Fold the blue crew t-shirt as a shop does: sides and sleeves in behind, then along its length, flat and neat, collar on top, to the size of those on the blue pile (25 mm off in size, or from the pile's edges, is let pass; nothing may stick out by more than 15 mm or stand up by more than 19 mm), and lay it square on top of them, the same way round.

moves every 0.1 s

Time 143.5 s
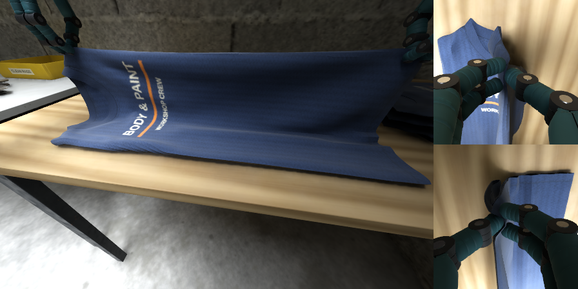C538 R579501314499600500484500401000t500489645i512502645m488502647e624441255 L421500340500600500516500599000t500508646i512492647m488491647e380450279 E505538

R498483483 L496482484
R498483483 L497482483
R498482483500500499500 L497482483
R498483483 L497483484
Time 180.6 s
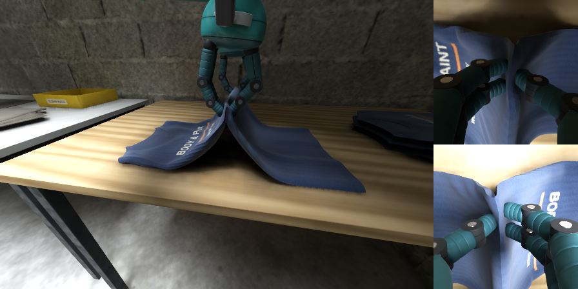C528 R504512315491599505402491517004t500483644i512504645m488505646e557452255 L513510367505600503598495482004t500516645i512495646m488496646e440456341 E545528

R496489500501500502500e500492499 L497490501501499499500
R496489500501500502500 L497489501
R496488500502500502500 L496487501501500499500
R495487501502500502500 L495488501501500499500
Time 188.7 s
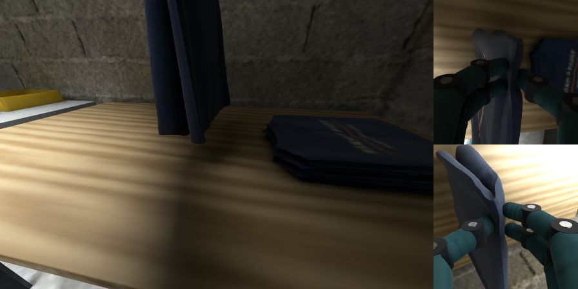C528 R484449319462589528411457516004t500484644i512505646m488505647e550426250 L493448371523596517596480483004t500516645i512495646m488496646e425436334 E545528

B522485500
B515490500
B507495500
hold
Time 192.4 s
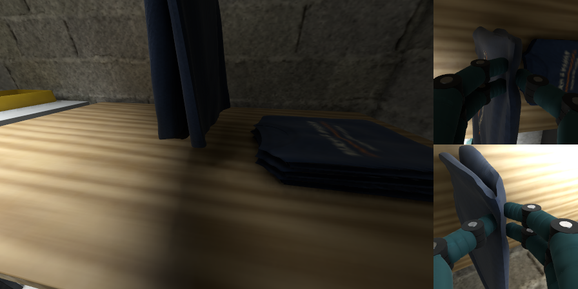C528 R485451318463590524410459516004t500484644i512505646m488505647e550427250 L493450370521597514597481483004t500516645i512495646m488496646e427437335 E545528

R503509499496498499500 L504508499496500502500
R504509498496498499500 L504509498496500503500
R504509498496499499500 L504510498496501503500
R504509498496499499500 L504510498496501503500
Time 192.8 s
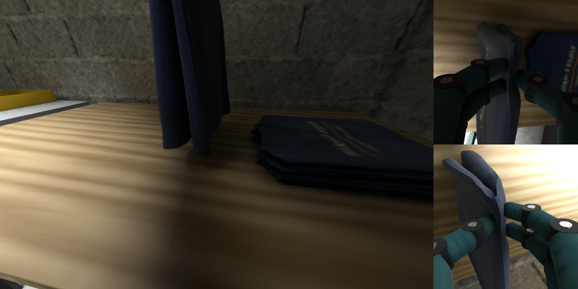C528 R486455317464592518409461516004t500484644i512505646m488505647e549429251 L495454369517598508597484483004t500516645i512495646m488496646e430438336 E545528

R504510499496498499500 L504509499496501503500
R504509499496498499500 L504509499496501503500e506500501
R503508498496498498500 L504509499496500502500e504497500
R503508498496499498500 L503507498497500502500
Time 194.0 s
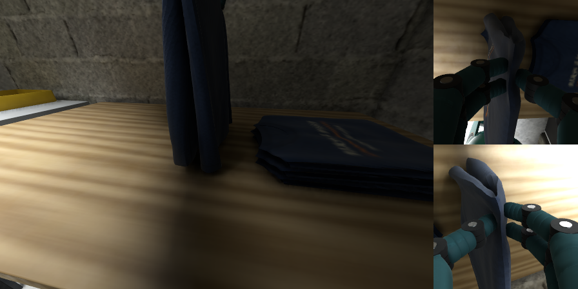C528 R489462316467594506407466516004t500484644i512505646m488505647e546432253 L498461368511599499598489483004t500516645i512495646m488496646e435438337 E545528

L501500500
hold
hold
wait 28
B502498500
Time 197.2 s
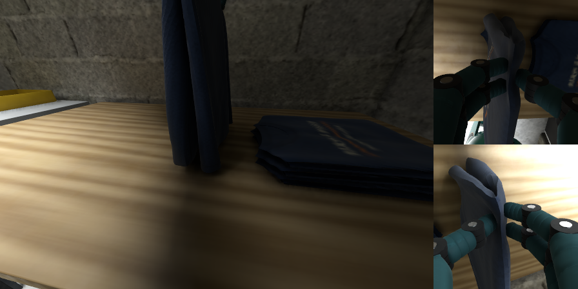C528 R489462316466594506407466516004t500484644i512505646m488505647e546432253 L498461368511599499598489483004t500516645i512495646m488496646e435438337 E545528

B505493500
B509486500
B513480500
L503499499500500501500 B517476500
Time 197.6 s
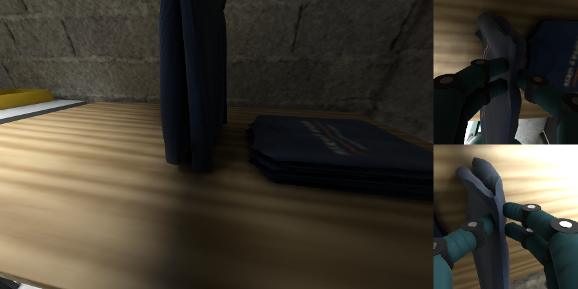C528 R489462316467594506407466516004t500484644i512505646m488505647e547432253 L498461368511599498598489483004t500516645i512495646m488496646e435438337 E545528

B520472500
R500500501 B522469500
L500500500 B524466500
B525465500
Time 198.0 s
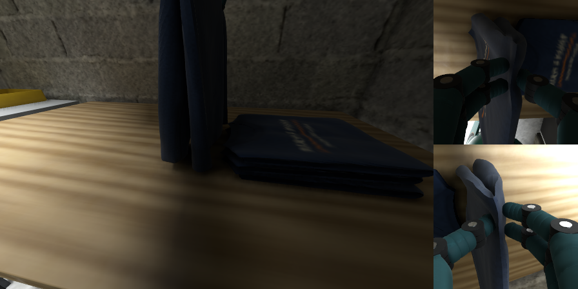C528 R489462316466594506407466516004t500484644i512505646m488505647e549432253 L498461368510599498598490483004t500516645i512495646m488496646e438438337 E545528

B525464500
B524465500
B523467501
B521469501
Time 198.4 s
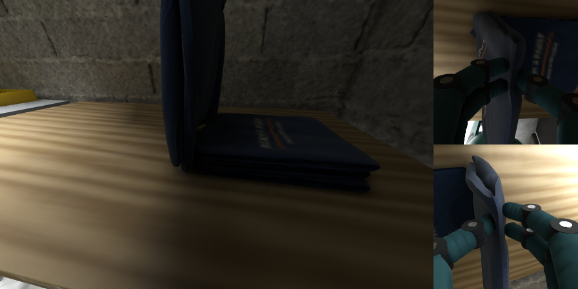C528 R489462316466594506407466516004t500484644i512505646m488505647e546432253 L498461368510599499598490483004t500516645i512495646m488496646e435438337 E545528

B519472500
B516477500
B513482500
B509487500
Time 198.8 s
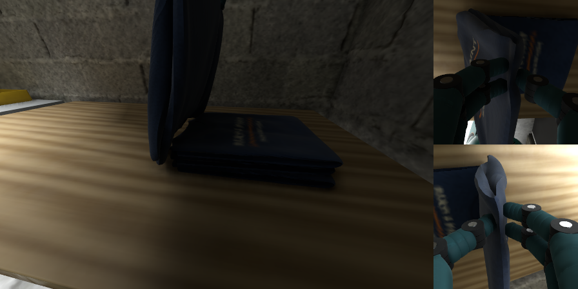C528 R489462316466594506408466516004t500484644i512505646m488505647e546432253 L498461368510599499598490483004t500516645i512495646m488496646e435438338 E545528

B505493500
hold
hold
hold
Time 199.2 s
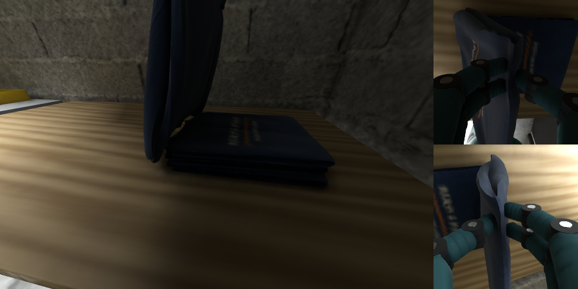C528 R489462316466594506407466516004t500484644i512505646m488505647e546432253 L498461368510599499598490483004t500516645i512495646m488496646e435438337 E545528

hold
hold
hold
hold
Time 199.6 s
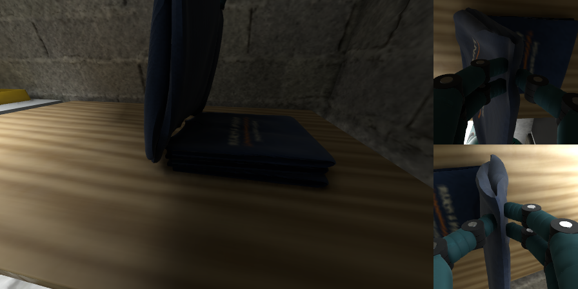C528 R489462316466594506407466516004t500484644i512505646m488505647e546432253 L498461368510599499598490483004t500516645i512495646m488496646e435438337 E545528

hold
hold
R501500500 L501500500
R502500500 L502500500
R504500499 L504500499e504495500
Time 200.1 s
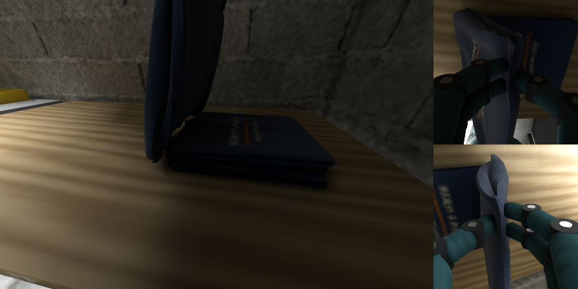C528 R489462316466594506407466516004t500484644i512505646m488505647e546432253 L498461368510599498598490483004t500516645i512495646m488496646e435438337 E545528

R506501499500500499500 L506500499500500501500e504495499
R509501499 L508501499e506496500
R509502498500500499500 L510502498500500501500
R510502498500500499500 L511502498
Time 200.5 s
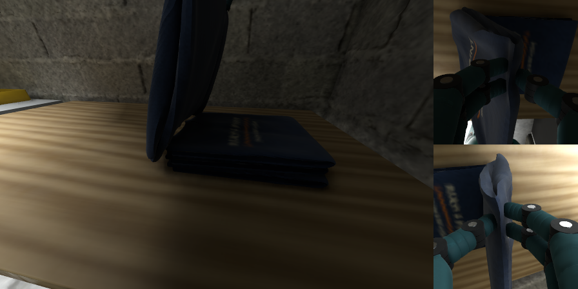C528 R493463315468594506407467516004t500484644i512505646m488505647e549433253 L502462367509600498598491483004t500516645i512495646m488496646e438437337 E545528

R511503499499500499500 L512503498500500501500
R512503499499500498500 L512503499500500501500
R512505498 L513504499500500502500
R513505498500500498500 L513504498e511497501
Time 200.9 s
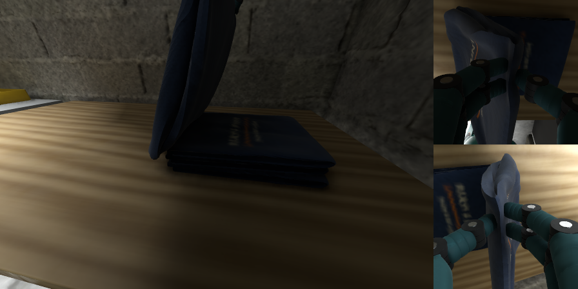C528 R498465315470595505406469517004t500484644i512505646m488505647e553434252 L507463367506600498598494483004t500516645i512495646m488496646e443437338 E545528

R513505498 L513505498501500501500e509495500
R512505498500500498500 L512505498501500501500e510497501
R512508498499500498500 L512508498500500502500e512502502
R512507499499500498500 L512507499e511501502
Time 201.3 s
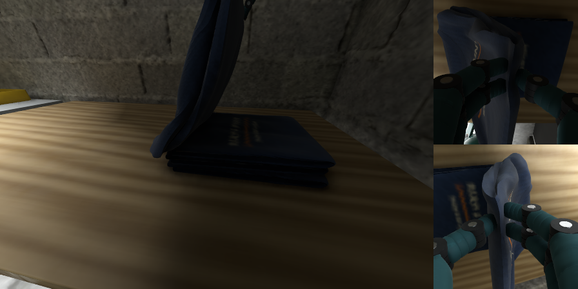C528 R504468314473596505406472517004t500484644i512505646m488505647e557435251 L513466366504600499598496483004t500516645i512495646m488496646e447436338 E545528

R511507499500500498500 L512507499500500501500
R510508498500500498500 L511508498501500501500
R510509498499500498500 L510509498501500502500
R509510499 L509510498
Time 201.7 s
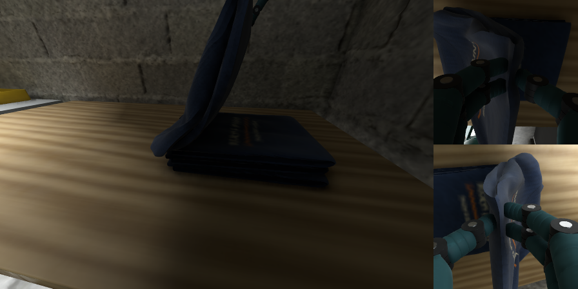C528 R508471313475597504405475517004t500483644i512505646m488505647e560436251 L517469365502600500598498482004t500516645i512495646m488496646e452437339 E545528

R508509499500500498500t500521490 L508510499500500501500
R507508499 L507509499500500501500
R506507499500500499500 L507507499
R506506500 L506506500
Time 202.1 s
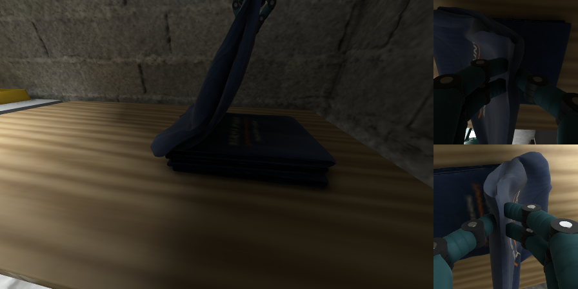C528 R511475313477597504404477517004t500483644i512505646m488505647e563438250 L521473365501600500598499482004t500516645i512495646m488496646e454438339 E545528

R504505500500500499500 L504505500500500501500
R502504499 L503504500
R501503499 L502502499
hold
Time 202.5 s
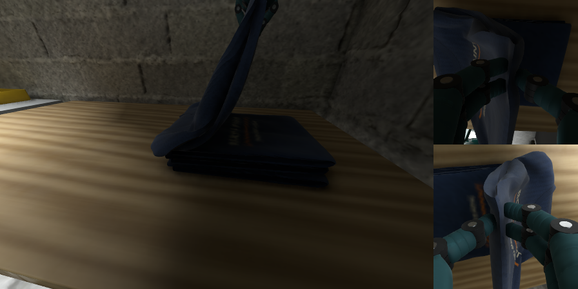C528 R512476313478597504404477517004t500483644i512505646m488505647e564439250 L522475365500600500598500482004t500516645i512495646m488496646e456439339 E545528

L500500500
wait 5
R501500500 L500501500
R502501500 L501501500
R504503500 L503502499
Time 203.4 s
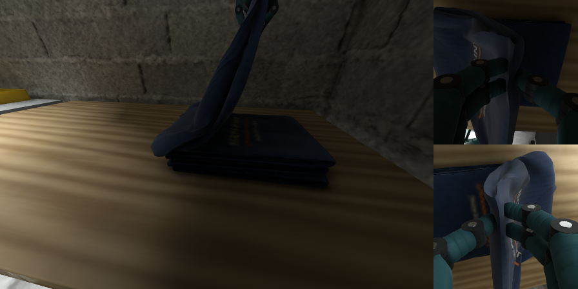C528 R513477313478597504404477517004t500483644i512505646m488505647e565439250 L522475365500600500598500482004t500516645i512495646m488496646e456439339 E545528

R505505499500500499500 L506504499
R506506499 L507506499500500501500
R507506499 L508506499
R508507498 L509507498
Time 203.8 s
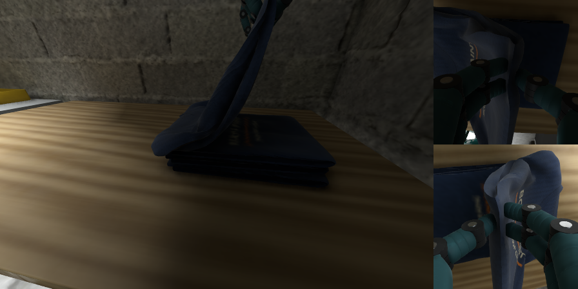C528 R516479312479598504404478517004t500483644i512505646m488505647e567441249 L525478364499600500598501482003t500516645i512495646m488496646e459440339 E545528

R509509498499500499500 L509509498
R510510499 L510510499500500501500
R511510499500500499500e508503497 L511510499
R512511498500500499500e509502496 L512511498501500501500
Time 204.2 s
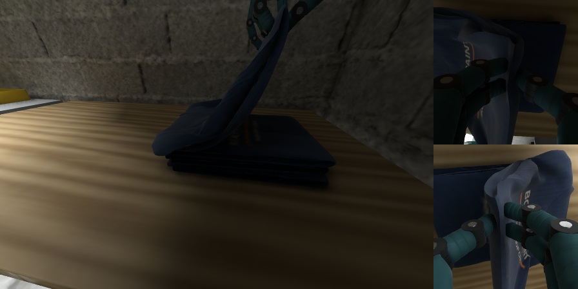C528 R520484312480598504404480517004t500483644i512505646m488505647e570443248 L530482364498600500598502482003t500516645i512495646m488496646e463442339 E545528

R512512498 L513511497
R511512498500500499500 L513512498500500501500
R511513498 L512513498
R512513498500500499500 L512513498
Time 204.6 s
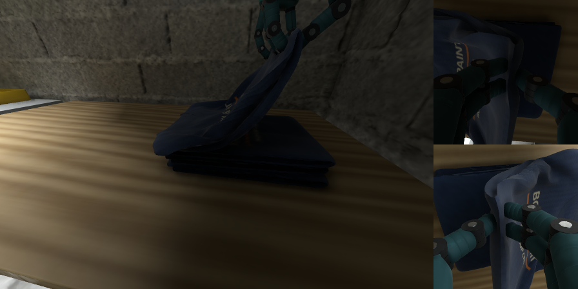C528 R525489311481598504403481518004t500483644i512505646m488505647e574446246 L534487363497600500598503482003t500516645i512495646m488496646e468444339 E545528

R511513498 L512513498
R511513499500500499500 L512513498501500500500
R511513499499500498500 L512513498501500501500
R510512498 L511512498
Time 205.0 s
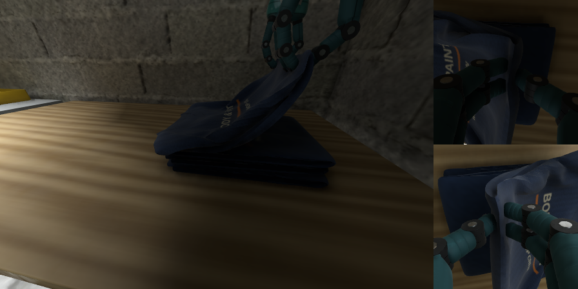C528 R530495310483599503403483518004t500483644i512505646m488505647e577449245 L540493362496600501598504482003t500516645i512495646m488496646e473447338 E545528

R510512498 L510512498
R509511498 L510512499
R508510499500500499500 L509511499
R507510499 L508510499
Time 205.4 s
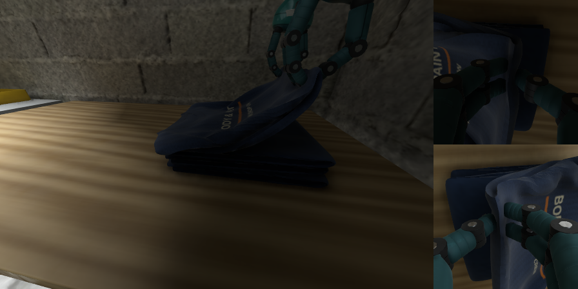C528 R534500310484599503403484518004t500483644i512505646m488505647e580452244 L544498361496600501598504482003t500516645i512495646m488496646e477449337 E545528

R506509499 L507509499
R505507499500500499500 L506507499500500501500
R504505500 L504505499
R503504500 L503504499
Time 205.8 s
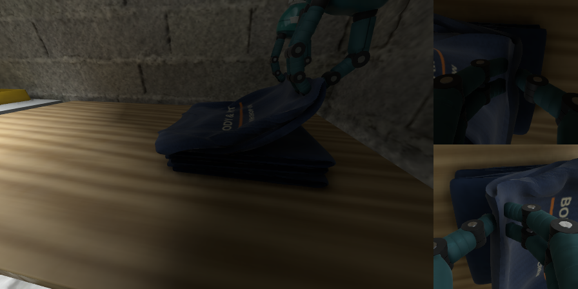C528 R536503309485599503403485518004t500483644i512505646m488505646e581453243 L547501361495600501598505482003t500516645i512495646m488496646e480451336 E545528

R502503500 L502503500
L501501500
hold
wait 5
R501500499 L501500500
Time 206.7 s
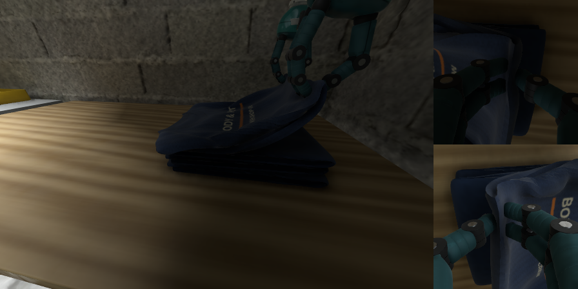C528 R536503309485599503403485518004t500483644i512505646m488505646e581454243 L547502361495600501598505482003t500516645i512495646m488496646e480451336 E545528

R502501499 L501501500
R503503500 L502503499
R503505500 L503505499
R504506499 L504506499
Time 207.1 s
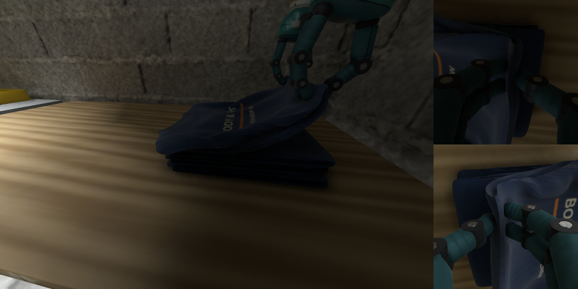C528 R537505309485599502403485518004t500483644i512505646m488505646e582455243 L548503361495600501598505482003t500516645i512495646m488496646e481452336 E545528

R505507499 L505506499
R506508499500500499500e503500498 L505507499
R506509499 L506508500500500501500
R506509499 L506509500
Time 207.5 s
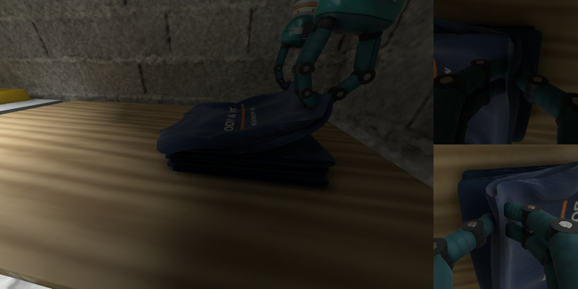C528 R540508309486599503403485518004t500483644i512505646m488505646e583455242 L551507360494600501598506482003t500516645i512495646m488496646e484453335 E545528

R506511499 L506510499
R506511499500500499500 L506511499501500500500
R506511499 L506511499
R505511499 L505511499
